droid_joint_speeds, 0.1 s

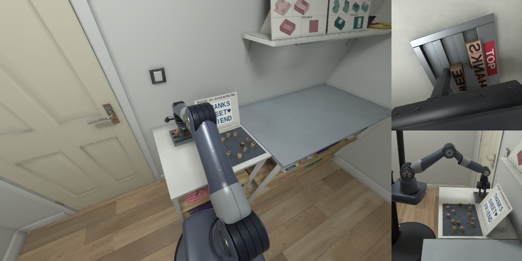R joints -13 64 47 0 68 -91, 665 136 37, 1 0 -100, 97 24 1, 29. Torso joints 475. Base. Camera 22 141 702, 70 -11 -70, -16 -99 0

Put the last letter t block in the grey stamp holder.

[0.01, -0.12, -0.01, 0.00, 0.15, 0.00, 0.69, 0.001, 0.000, 0.000, 0.00]
